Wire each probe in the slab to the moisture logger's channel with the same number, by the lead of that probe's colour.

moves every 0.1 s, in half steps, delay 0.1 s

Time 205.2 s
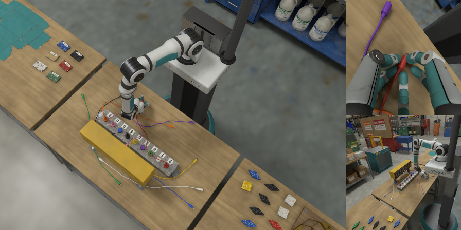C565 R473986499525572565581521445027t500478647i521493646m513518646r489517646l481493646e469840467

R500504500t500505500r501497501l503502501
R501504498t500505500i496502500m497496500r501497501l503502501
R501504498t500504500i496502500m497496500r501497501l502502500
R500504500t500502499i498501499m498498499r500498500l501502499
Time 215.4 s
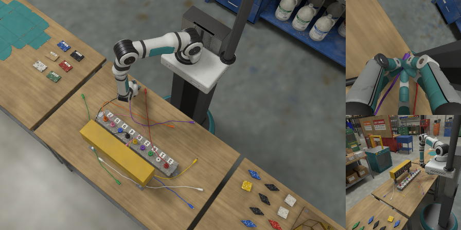C565 R460977524515572568588522457008t500488645i509497643m507509644r495511645l489494644e460831486

hold
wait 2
R503462499499498502500
R503430495497492501500
R507428481498474492500
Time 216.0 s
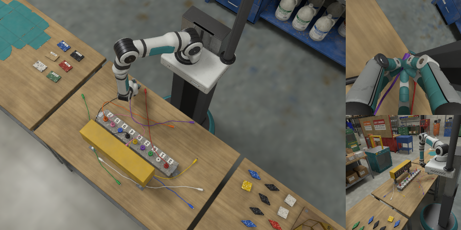C565 R460972524514572568588522458008t500488645i509497643m507509644r495511645l489494644e461828486

R511446469499454481500
R512460460501444475500
R513468459504442474500
R514476460504442474500
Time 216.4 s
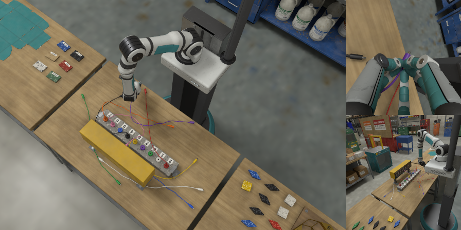C565 R462961517501572570599509490008t500488645i509497643m507509644r495511645l489494644e469816480

R514478460505442475500
R512482460505442475500
R512482460508442475500
R511484462508444475500
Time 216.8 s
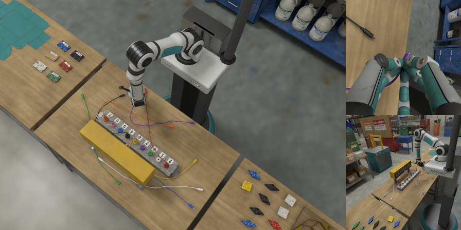C565 R464957508484570569594490532008t500488645i509497643m507509644r494511645l489494644e478812470

R511486462510444476500
R511486465512444475500
R511486465512442475500
R511486465514444476500
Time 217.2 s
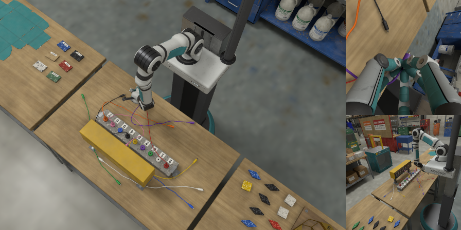C565 R465954499468569565569470566008t500488645i509497643m507509644r495511645l489494644e487809463

R510486464514444476500
R510488464516444477500
R510488464518444478500
R510488464519444479500
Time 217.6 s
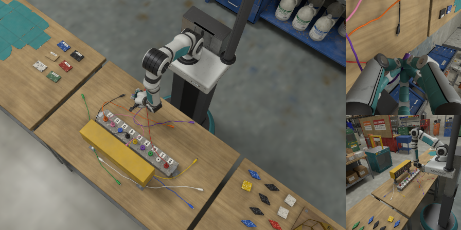C565 R467952491455569557531452582008t500488645i509497643m507509644r495511645l489494644e496807458

R511488465519444479500
R511488465519444479500
R510488464520444482500
R509488466522444483500
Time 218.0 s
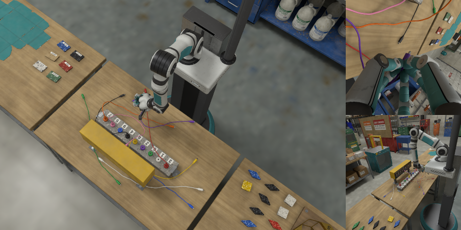C565 R469949482444569545488439578008t500488645i509497643m507509644r495511645l489494644e504804454

R508488463524444484500
R508488463524444484500
R510488464524444486500
R510488464526444487500
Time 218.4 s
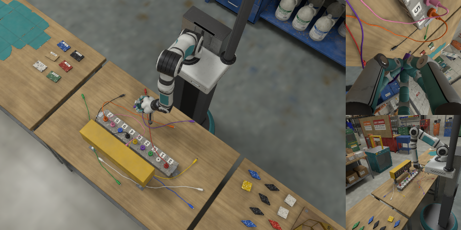C565 R471947473436570532452431553008t500488645i509497643m507509644r495511645l489494644e510802453

R509488461526444487500
R510488459527444490500
R510488459526444492500
R510488459527444493500
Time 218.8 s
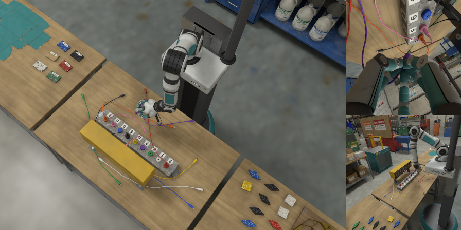C565 R473945464431570518432428514008t500488645i509497643m507509644r495511645l489494644e516799453

R508488458526444495500
R509488457528444496500
R511488458529444498500
R510488455528444500500
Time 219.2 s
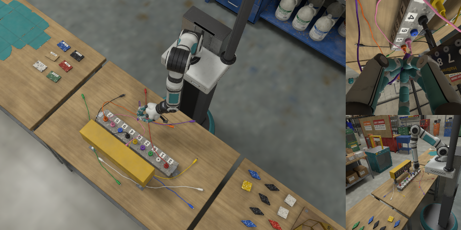C565 R475942454429570504432433470008t500488645i509497643m507509644r495511645l489494644e520797454

R511488453527444502500
R510488451527442505500
R510488451526442506500
R511488446526444506500
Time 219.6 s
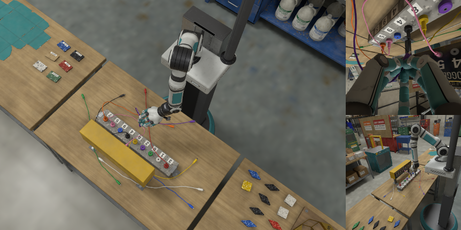C565 R477940443429570488455442432008t500488645i509497643m507509644r495511645l489494644e522795455

R512490444527444509500
R512492440525444512500
R513498438525444512500
R511514442527446513500
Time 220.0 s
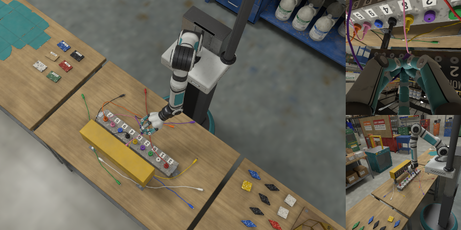C565 R480938429432568473491456411008t500488645i509497643m507509644r495511645l489494644e524794455

R508534451529448514500
R502558469526462511500
R498574487520478505500
R498566499511490502500r503492496
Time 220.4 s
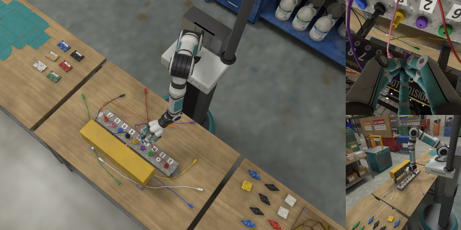C565 R481948420436569466524475406008t500488645i509497643m507509644r494511645l489494644e523801450

R499548502504498500500
R499530502
R498518503501500498500
R498508503
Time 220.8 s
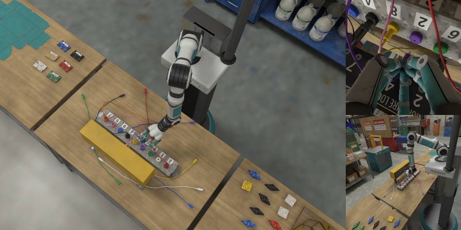C565 R481958419437570467526479406008t500488645i509497643m507509644r495511645l489494644e522812444

hold
hold
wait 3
R498496503
hold
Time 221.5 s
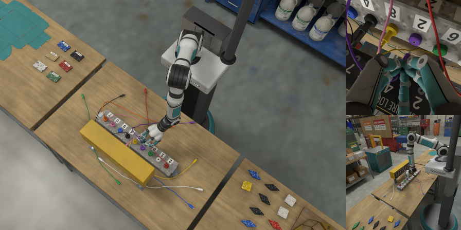C565 R481959419437571467526479406008t500488645i509497643m507509644r495511645l489494644e521812443

hold
hold
hold
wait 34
R499510502499500502500
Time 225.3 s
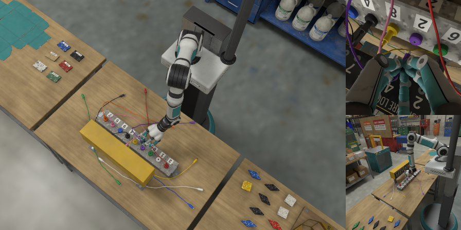C565 R481958419437571467526479406008t500488645i509497643m507509644r495511645l489494644e521812443

R499522502498500503500
R499524502498500503500
R499518502
R501514503
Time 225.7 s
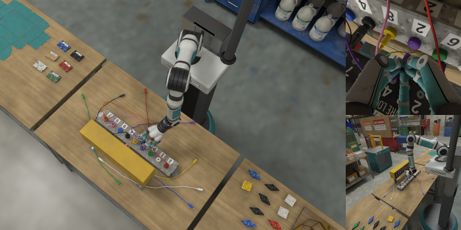C565 R481962419436569467527479406007t500488645i509497643m507509644r495511645l489494644e521817441

R500512504
R501510503
R499508502
R501506503
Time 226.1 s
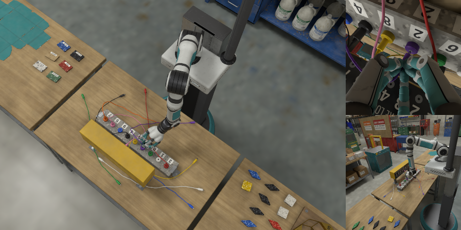C565 R481965419436569466527479406007t500488645i509497643m507509644r495511645l489494644e521820440

R501506505l507505496
hold
hold
hold
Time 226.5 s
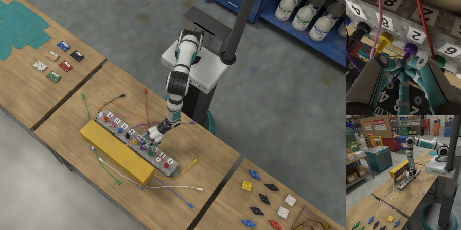C565 R481966419436569466527479406007t500488645i509497643m506509644r494511645l489494645e521821440

hold
R502506504
R504510505
R504512505
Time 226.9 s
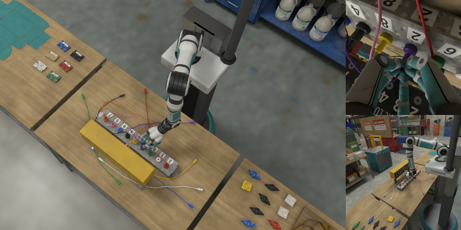C565 R481966419436569466527479406008t500488645i509497643m506509644r494511645l489494645e521821439

R501512505l507504496
R500512504i496502498r503493496
R500514504t500502500i499501500m499498499r502495498l505503498
R501516505r503494497
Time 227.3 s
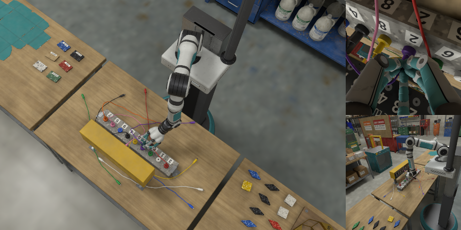C565 R482968419436569466527479406008t500488645i509497643m506509644r493511645l487495645e521823439

R501514505t500502499i498501499
R501512505m498497499l507503497
R501510505t500503498m498497498r505493496l508503496
R504510505i497501499
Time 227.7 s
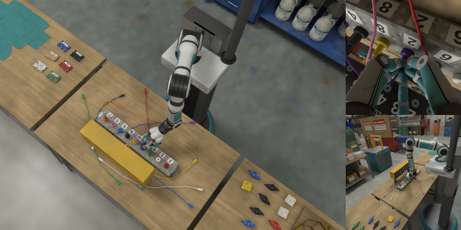C565 R482969420435568466527478406009t500488645i510497644m506509644r491512646l485495646e522825438

Rt500502499
R505508507
R505508507m500497499
hold
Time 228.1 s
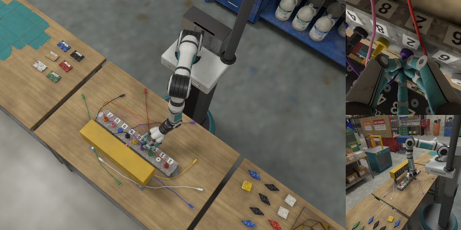C565 R483969420435568466527478406009t500489645i510497644m504509644r489512647l483495647e522825438

hold
R503502506r507493495
R503498506t500498500i502499500m503501500r504497497l506502497
R505492507t500493501i508497501m506506502r500502498l499500498
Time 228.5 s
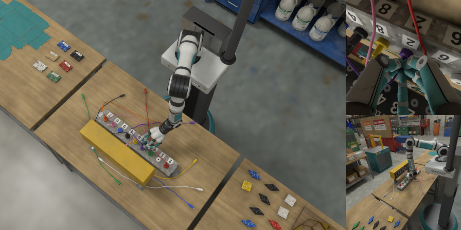C565 R483969420435568466527479406009t500488645i510497644m504509644r490512647l484494647e523825438

R507486509t500490502i511496503m508508503r497506500l495499500
R513474510i509497502
R521460515
R532448521l498499500
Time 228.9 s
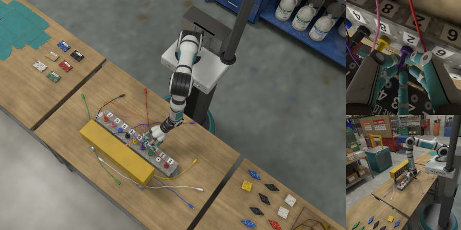C565 R485965421436569466527479406025t500479647i520494646m512516647r488517646l480494647e524821439

R538446522
R526464515
hold
R498500503
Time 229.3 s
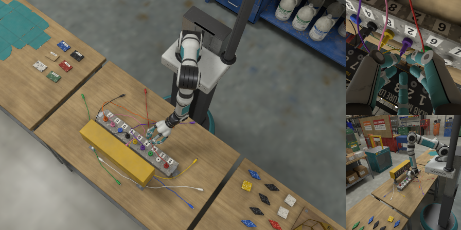C565 R492956425436569466527479406027t500478647i521493646m513517647r487518647l479493646e531812442

hold
hold
hold
R508462510496502500500
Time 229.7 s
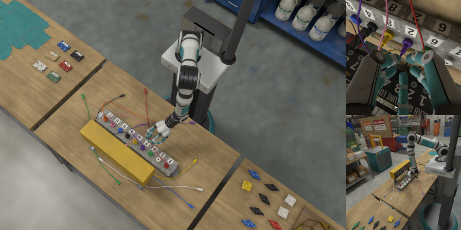C565 R491957425436569466527479406027t500478647i521493646m513517647r487518647l479493646e531812442

R515430522489508498500
R513424554480526498500
R504440581474546496500
R496460590472556497500
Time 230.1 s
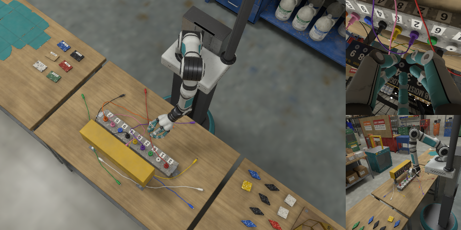C565 R493944432433567468514469406028t500478647i521493646m513517647r487518647l479493646e534802447

R490476589472560497500
R481486579471560502500
R475492571470558503500
R471496564471558506500
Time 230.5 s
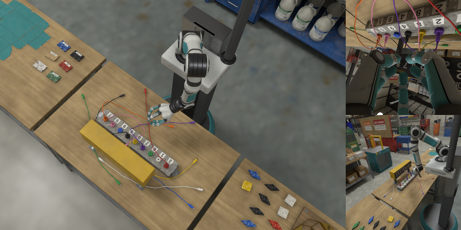C565 R491939450423562485475450417028t500478647i521493646m513517647r487518647l479493646e539799450

R470496559470558508500
R471496553468556511500
R471496546467554513500
R470498543469554514500
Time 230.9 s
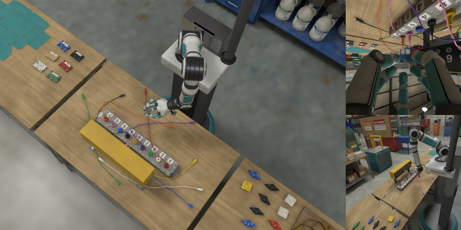C565 R484938462417556505450431447028t500478647i521493646m513517647r487518647l479493646e536802447

R470498543469556514500
R470498540468554516500
R471500538468554516500
R473500535468552518500
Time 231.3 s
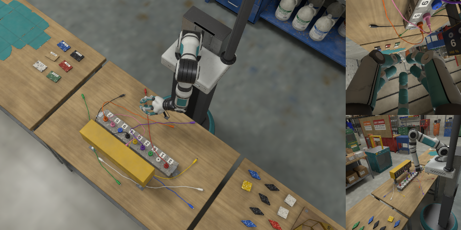C565 R478938471418551526445417487028t500478647i521493646m513517647r487518647l479493646e529805446

R471498534469552521500
R472498532469552521500
R472500532469554521500
R472500532471554522500
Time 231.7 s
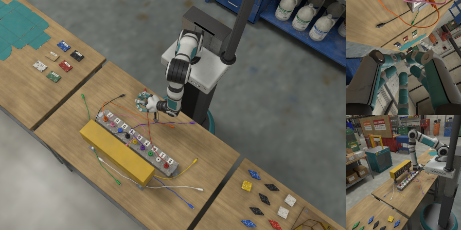C565 R472938478425547546461412527028t500478647i521493646m513517647r487518647l479493646e520807447

R470500531472552523500
R471500529473552526500
R471500529473552526500
R471502529475552527500
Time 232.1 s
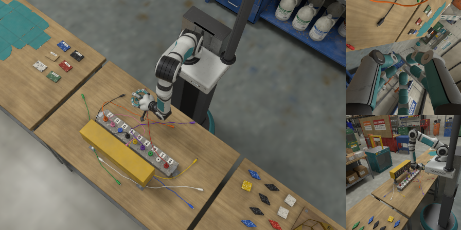C565 R467938485438546564493416554028t500478647i521493646m513517647r487518647l479493646e509808450

R469502528477552528500
R470504527477554528500
R470504527478554529500
R469506528480554530500
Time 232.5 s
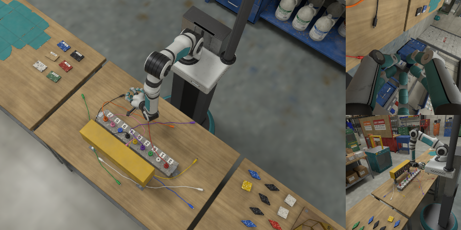C565 R461939491457547577533429563028t500478647i521493646m513517647r487518647l479493646e498809455

R468506527480552530500
R466508526483552529500
R467510525485554530500
R467512525486556531500
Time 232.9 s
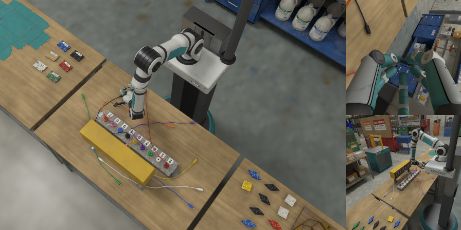C565 R455941496478551583570449550028t500478647i521493646m513517647r487518647l479493646e487810462

R465514524486554531500
R465516524488554532500
R465518521491554532500
R464522518491556532500
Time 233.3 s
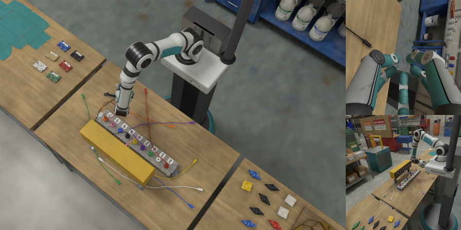C565 R448945501500556583594472519028t500478647i521493646m513517647r487518647l479493646e477814470

R465526516492556530500
R464530514493556531500
R463536511495556532500
R463540508496556530500
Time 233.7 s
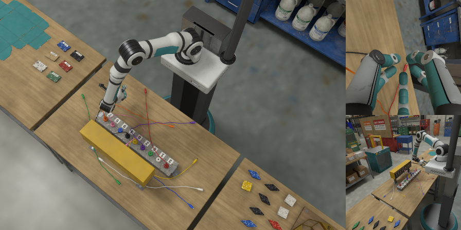C565 R440951503520562576598494479028t500478647i521493646m513517647r487518647l479493646e468820478

R461542507497556528500
R461548507498558527500
R465554508500558528500
R473564510502558524500
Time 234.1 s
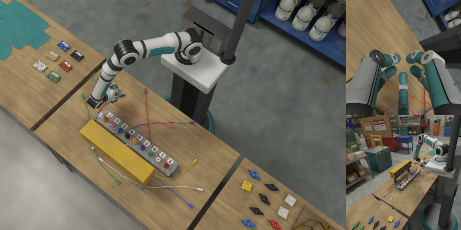C565 R432961504536569563579513440028t500478647i521493646m513517647r487518647l479493646e460830485

R482570510502554520500
R495562509501534510500
R505546507501512503500
R509530505500502500500
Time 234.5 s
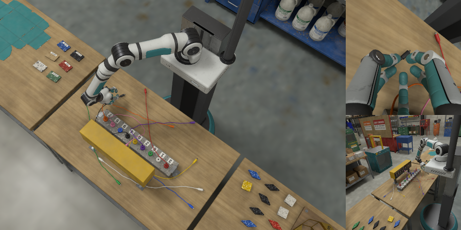C565 R430975506547572551555522419028t500478647i521493646m513517647r487518647l479493646e455845492

R508518502
R505508503
R503502502
hold
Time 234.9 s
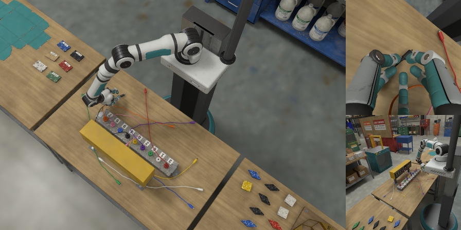C565 R431979506547572551555522419028t500478647i521493646m513517647r487518647l479493646e455849492

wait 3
R504498498
hold
hold
R503498502
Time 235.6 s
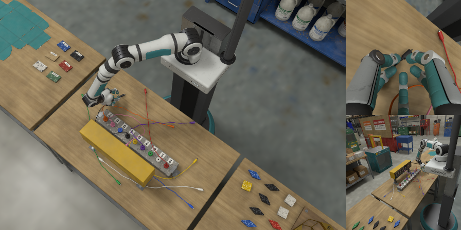C565 R431979506547572551555522419028t500478647i521493646m513517647r487518647l479493646e455849492

hold
R503498502
R512504512
R521512519
